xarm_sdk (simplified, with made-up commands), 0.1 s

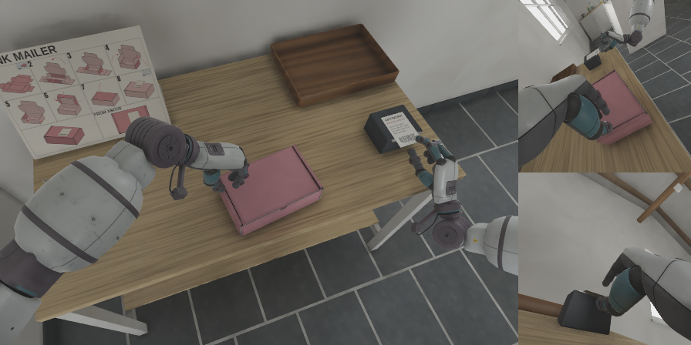R 678 -478 883, 99 -1 -17, 17 -19 97, 14, tips 22 34 153, 23 82 154, 9 54 93. L 710 73 942, -1 0 -100, -13 99 0, 16, tips 22 -40 153, 30 -76 154, 6 -76 155. Base. Camera 329 132 1658, 47 -17 -87, -33 -94 1
right.set_servo_cartesian([677.9, -477.7, 882.6, 100.1, -10.4, 87.6])
right.set_gripper_position(101)
right.move_thumb(21.6, 33.8, 152.7)
right.move_index(23.2, 82.5, 154.5)
right.move_middle(8.6, 54.3, 93.5)
left.set_servo_cartesian([709.5, 73.0, 942.3, -179.9, -0.4, -172.3])
left.set_gripper_position(113)
left.move_thumb(21.7, -39.5, 153.4)
left.move_index(29.8, -75.9, 154.3)
left.move_middle(6.1, -75.6, 154.8)
base.move(0.0, 0.0, 0.0)

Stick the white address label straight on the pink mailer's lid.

right.set_servo_cartesian([690.6, -477.6, 880.6, 100.2, -10.4, 87.5])
right.move_thumb(21.7, 33.8, 152.6)
right.move_index(23.1, 82.8, 154.5)
left.set_servo_cartesian([709.3, 73.0, 942.6, -179.9, -0.4, -172.3])
left.set_gripper_position(112)
left.move_thumb(21.7, -40.4, 152.9)
left.move_index(29.7, -75.7, 154.3)
left.move_middle(6.1, -75.3, 154.4)
base.move(-0.1, 0.0, 0.0)
